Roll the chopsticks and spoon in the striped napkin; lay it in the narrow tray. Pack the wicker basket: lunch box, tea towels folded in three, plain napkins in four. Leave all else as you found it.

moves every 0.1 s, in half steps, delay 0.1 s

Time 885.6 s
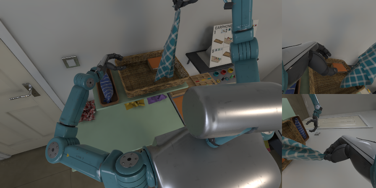C555 R543565409478574563404494473000t515541625i523552626m504545623e610587369 L483628389589531534533509406049t515485624i521421625m504420625e433648285

hold
hold
hold
hold
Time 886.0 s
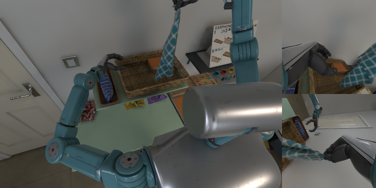C555 R543565409478574563404494473000t515541625i523552626m504545623e610587369 L483628389589531534533509406049t515485624i521421625m504420625e433648285

hold
hold
hold
hold
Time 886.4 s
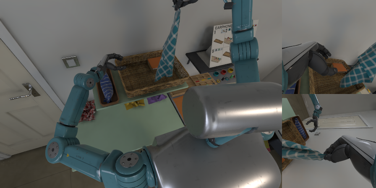C555 R543565409478574563404494473000t515541625i523552626m504545623e610587369 L483628389589531534533509406049t515485624i521421625m504420625e433648285

hold
hold
hold
hold
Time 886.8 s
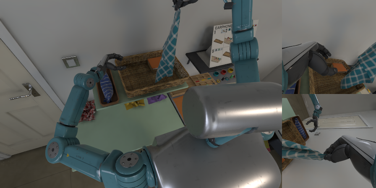C555 R543565409478574563404494473000t515541625i523552626m504545623e610587369 L483628389589531534533509406049t515485624i521421625m504420625e433648285

hold
hold
hold
hold
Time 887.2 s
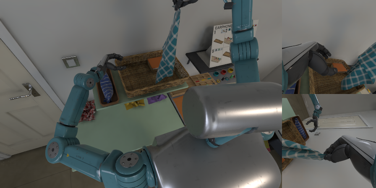C555 R543565409478574563404494473000t515541625i523552626m504545623e610587369 L483628389589531534533509406049t515485624i521421625m504420625e433648285

hold
hold
hold
R502492490506496502500 L502500492
R505484478514494506500 L504498486500502500500m500501500
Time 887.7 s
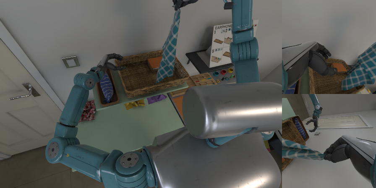C555 R543565409478574563404494473000t515541625i523552626m504545623e610587369 L483628388589531534533509406049t515485624i521421625m504420625e433648285

R509476468522490509500 L506498480500504498500
R511472464526488511500 L507496478
R511470458528486511500 L509496474502504498500
R511472456526486511500 L509498470502504496500t500499500
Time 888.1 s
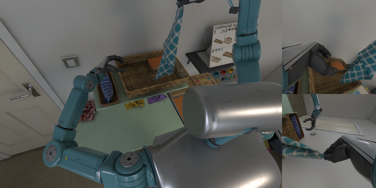C555 R544559402468561573407493465000t515541625i523552626m504545623e615590370 L484628384590530532531509405049t515485624i521421625m504421625e432648282

R511478456520484510500 L509498468502504496500i500501500
R509484458514480508500 L509496466500506496500i500500501
R509492462506476504500e516510502 L511496464500506496500i500501500
R507498464502474502500 L511496462502506496500
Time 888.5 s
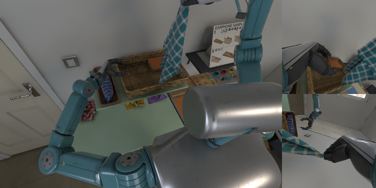C555 R546554393455548575413492452000t515541625i523552626m504545623e620593371 L487627377592527529528509404048t515485624i521421626m504421625e431648277

R507500462500470502500 L511494460502506496500
R507504462500468500500 L509494460500506496500
R505508462500464500500 L511496464500506496500m500501500
R503508464500464500500 L511496466502506496500
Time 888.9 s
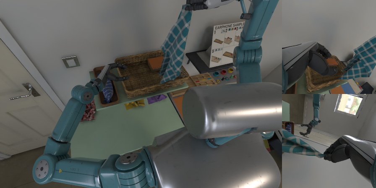C555 R547555385439547564425492434000t514541625i523552626m504545623e621595372 L489626368594524526525509404048t515485624i521422625m504421625e429647269

R503508468500464500500 L509498466
R503508468500462498500 L509498468500506498500
R501508468498462498500 L509496470500506496500t500499500
R501508468498464500500 L507496472500504496500
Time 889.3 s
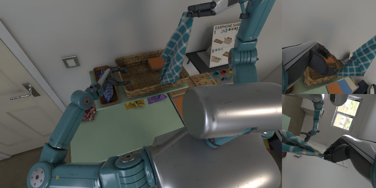C555 R547557376424547545446492416000t514541625i523552626m504545623e619599373 L491625361595522523521509403047t515485624i521422625m504422625e429645263

R501508470500464500500 L507496472500504498500
R501508470500464500500 L507498472502504498500
R499508472500464500500 L509498472502506496500t500496500i500502500m500502500e499490476
R499508472500464500500 L507498474t500499500i500501500m500501500e499488476
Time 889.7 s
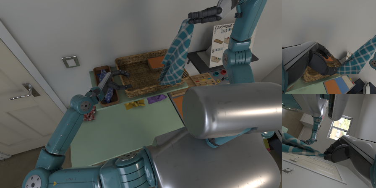C555 R547558369414547523470492405000t514541625i523552626m504545623e614601374 L493624355596519521519509402046t515484624i521422625m504422625e428644258

R499508476500466500500 L507496476500504498500e499490478
R499508478500472498500 L506498480
R500506484500480498500 L506498484500502498500
R498504488500484500500 L504498490500502498500
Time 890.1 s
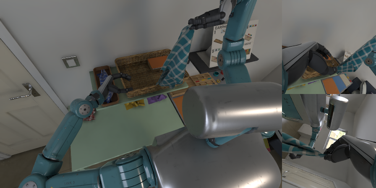C555 R547560363412547503493492401000t514541625i523552626m504545623e609602374 L494624350597518518517509402044t515483624i521423625m504423625e428641253

L502500494
R500500498
L500500500
hold
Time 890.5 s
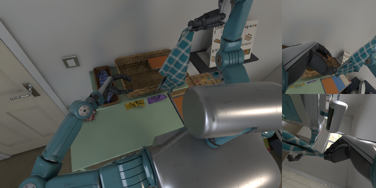C555 R547560362412547498498492400000t514541625i523552626m504545623e607602374 L494624349597517518516509402044t515483624i521423625m504423625e428641252

hold
hold
hold
hold
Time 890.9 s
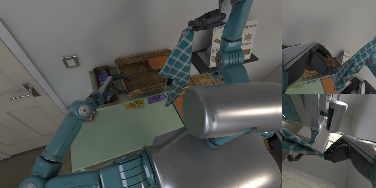C555 R547560362412547498498492400000t514541625i523552626m504545623e607602374 L494624349597517518516509402044t515483624i521423625m504423625e428641252

hold
hold
hold
hold
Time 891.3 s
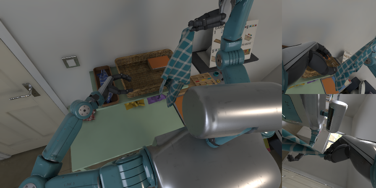C555 R547560362412547498498492400000t514541625i523552626m504545623e607602374 L494624349597517518516509402044t515483624i521423625m504423625e428641252

hold
hold
hold
hold
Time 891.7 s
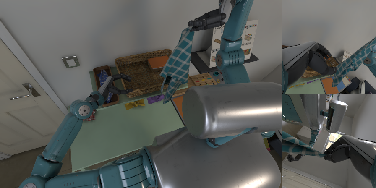C555 R547560362412547498498492400000t514541625i523552626m504545623e607602374 L494624349597517518516509402044t515483624i521423625m504423625e428641252

hold
hold
hold
hold
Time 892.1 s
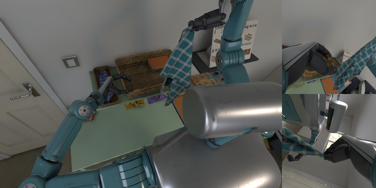C555 R547560362412547498498492400000t514541625i523552626m504545623e607602374 L494624349597517518516509402044t515483624i521423625m504423625e428641252

hold
hold
hold
hold
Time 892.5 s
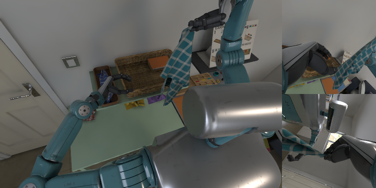C555 R547560362412547498498492400000t514541625i523552626m504545623e607602374 L494624349597517518516509402044t515483624i521423625m504423625e428641252

hold
hold
hold
hold
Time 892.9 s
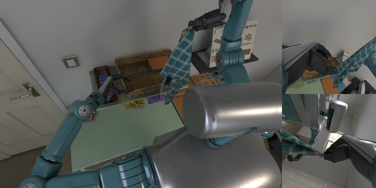C555 R547560362412547498498492400000t514541625i523552626m504545623e607602374 L494624349597517518516509402044t515483624i521423625m504423625e428641252

hold
hold
hold
hold
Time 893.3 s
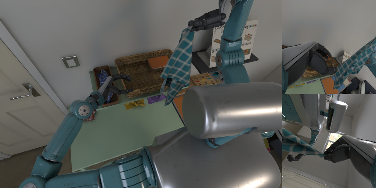C555 R547560362412547498498492400000t514541625i523552626m504545623e607602374 L494624349597517518516509402044t515483624i521423625m504423625e428641252

hold
hold
hold
hold
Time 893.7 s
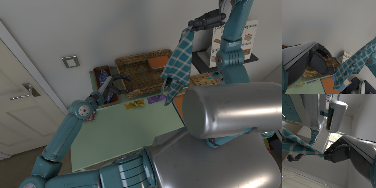C555 R547560362412547498498492400000t514541625i523552626m504545623e607602374 L494624349597517518516509402044t515483624i521423625m504423625e428641252

hold
hold
hold
hold
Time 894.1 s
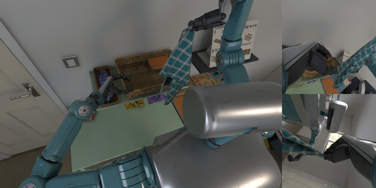C555 R547560362412547498498492400000t514541625i523552626m504545623e607602374 L494624349597517518516509402044t515483624i521423625m504423625e428641252

hold
hold
hold
hold
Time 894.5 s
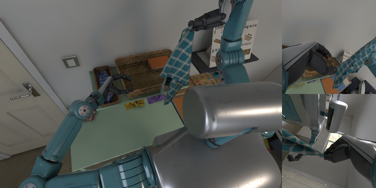C555 R547560362412547498498492400000t514541625i523552626m504545623e607602374 L494624349597517518516509402044t515483624i521423625m504423625e428641252

hold
hold
hold
hold
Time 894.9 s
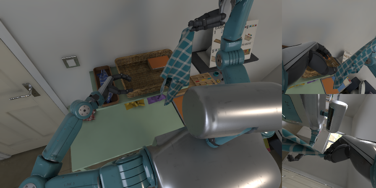C555 R547560362412547498498492400000t514541625i523552626m504545623e607602374 L494624349597517518516509402044t515483624i521423625m504423625e428641252

hold
hold
hold
hold
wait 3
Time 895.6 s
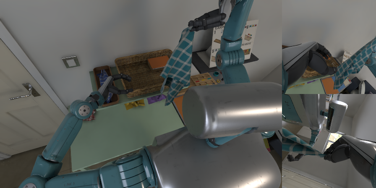C555 R547560362412547498498492400000t514541625i523552626m504545623e607602374 L494624349597517518516509402044t515483624i521423625m504423625e428641252

hold
hold
hold
hold
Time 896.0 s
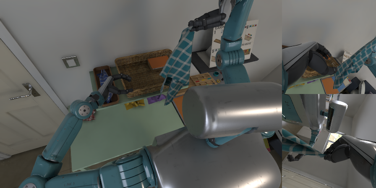C555 R547560362412547498498492400000t514541625i523552626m504545623e607602374 L494624349597517518516509402044t515483624i521423625m504423625e428641252

hold
hold
L510494502500500498500
L520488504498500496500
L528480505496498494500t500496500i500502500m500501500
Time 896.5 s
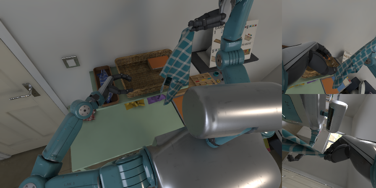C555 R547560362412547498498492400000t514541625i523552626m504545623e607602374 L495623349597517517516509402044t515483624i521423625m504423625e428641252

L534476507496498494500t500499500i500501500
L540474509496498494500
L544474509494498492500
L546476509494498492500
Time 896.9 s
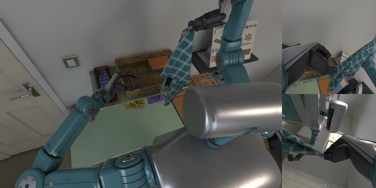C555 R547560362412547498498492400000t514541625i523552626m504545623e607602374 L502618350597513518517505402042t515481624i521424625m504424625e427638258

L546478509496498492500
L546484509
L542488511498498496500
L540494511
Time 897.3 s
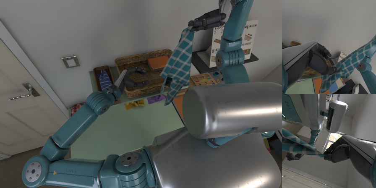C555 R547560362412547498498492400000t514541625i523552626m504545623e607602374 L512614352598509519519501402042t515482624i521424625m504424625e427640268

L540498511
L542500509
L544500509
L542500511
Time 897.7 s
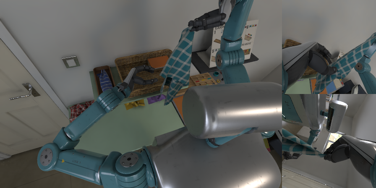C555 R547560362412547498498492400000t514541625i523552626m504545623e607602374 L521613355598508519519500402042t515482624i521424625m504424625e431646280

L538500509
L528500507
L520500506e511502524
L510500502
